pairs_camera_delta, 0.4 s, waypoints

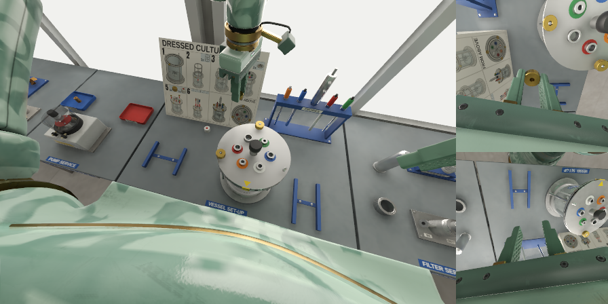R 306 16 243, -23 40 89, -97 -10 -20, 34. L 28 -158 407, 0 48 88, -49 76 -42, 24. Base. Head 15 62. Camera 1384, 0 -48 -88

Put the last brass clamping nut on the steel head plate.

R: position x=+0 y=+0 z=+0 rotation rx=+0.1 ry=+0.0 rz=+0.0 | L: position x=+58 y=+66 z=-43 rotation rx=+0.2 ry=-15.0 rz=-27.2 grip=-24 | base forward=+0 left=+0 turn_left=+0.0 | head pan=-0.1 tilt=+0.0
